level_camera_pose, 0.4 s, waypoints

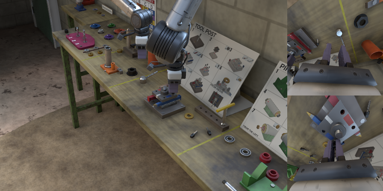R 120 715 1143, 0 100 0, 2 0 100, 9. L -12 654 1350, 0 100 0, 6 0 100, 24. Base. Camera 818, 0 55 84, 100 1 0
R530679536500600500502500600009 L497664587500600500506500600024 B500500500

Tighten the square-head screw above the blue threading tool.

R530679536499600500559500581006
